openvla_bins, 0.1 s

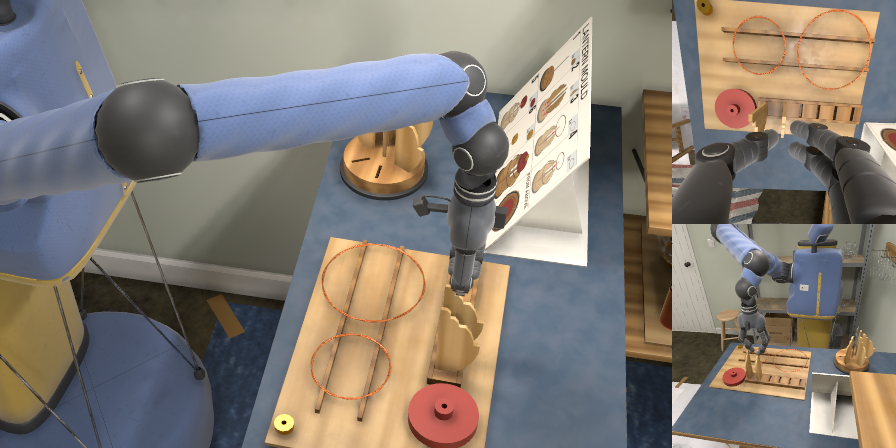R 198 81 1526, 0 70 71, 22 -70 69, 13, tips 0 -18 177, 15 17 178, -15 17 178. Base. Camera 1353, -1 -70 -71

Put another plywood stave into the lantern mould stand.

129 134 135 128 129 129 22 128 128 128 128 128 128 128 128 128 128 128 128
